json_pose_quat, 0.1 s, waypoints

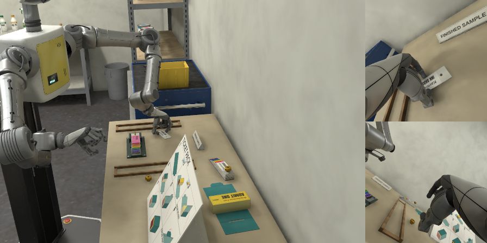R 383 -164 136, 76 18 -63, 58 26 77, 28, tips 15 20 122, 17 81 124, 7 47 80, -11 44 71. L 514 269 5, 0 2 -100, -73 -68 -1, 19, tips 16 -25 122, 18 -74 123, 7 -47 76, -11 -44 68. Base. Camera 1031 -1451 856, -21 89 -40, 98 22 -2
{"right": {"position": [0.383, -0.164, 0.136], "rotation": [0.285, 0.516, 0.740, 0.323], "gripper": 0.028, "thumb": [0.015, 0.020, 0.122], "index": [0.017, 0.081, 0.124], "middle": [0.007, 0.047, 0.080], "ring": [-0.011, 0.044, 0.071]}, "left": {"position": [0.514, 0.269, 0.005], "rotation": [0.009, -0.918, 0.398, 0.006], "gripper": 0.019, "thumb": [0.016, -0.025, 0.122], "index": [0.018, -0.074, 0.123], "middle": [0.007, -0.047, 0.076], "ring": [-0.011, -0.044, 0.068]}, "base": [0.000, 0.000, 0.000]}

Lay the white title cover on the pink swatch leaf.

{"right": {"position": [0.382, -0.164, 0.136], "thumb": [0.014, 0.020, 0.122], "ring": [-0.011, 0.044, 0.070]}, "left": {"position": [0.513, 0.268, 0.028], "gripper": 0.004, "thumb": [0.016, -0.030, 0.121], "index": [0.018, -0.070, 0.122], "ring": [-0.011, -0.044, 0.067]}, "base": [0.000, 0.001, 0.000]}
